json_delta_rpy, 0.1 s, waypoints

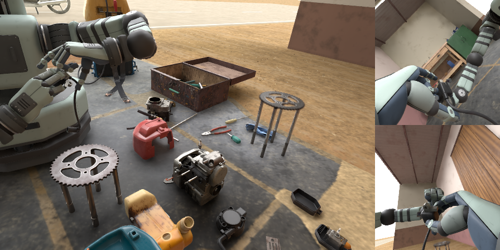R 515 155 445, -71 71 2, 49 47 73, 17, tips 12 26 104, 19 55 105, 5 55 105, -9 36 47. L 510 161 453, -6 -66 -75, 1 75 -66, 53, tips 13 6 104, 12 -83 105, 5 -36 62, -8 -34 56. Camera 1103 145 646, -73 46 -51, 50 86 6

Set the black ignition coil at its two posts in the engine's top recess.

{"right": {"position": {"x": 0.9, "y": -0.5, "z": 0.1}, "grip": 0.02, "thumb": {"thumb_x": 2.5, "thumb_y": 21.4, "thumb_z": -8.0}, "index": {"index_x": -1.1, "index_y": -10.7, "index_z": -3.2}, "middle": {"middle_x": -0.8, "middle_y": -9.6, "middle_z": -3.8}, "ring": {"ring_x": 0.0, "ring_y": -0.9, "ring_z": 0.7}}, "left": {"position": {"x": 1.6, "y": 21.1, "z": 23.4}, "grip": 0.64, "thumb": {"thumb_x": 0.1, "thumb_y": -1.7, "thumb_z": 0.0}, "index": {"index_x": -0.1, "index_y": 0.0, "index_z": 0.0}, "middle": {"middle_x": 0.0, "middle_y": 0.0, "middle_z": 0.1}, "ring": {"ring_x": 0.0, "ring_y": 0.0, "ring_z": 0.1}}}
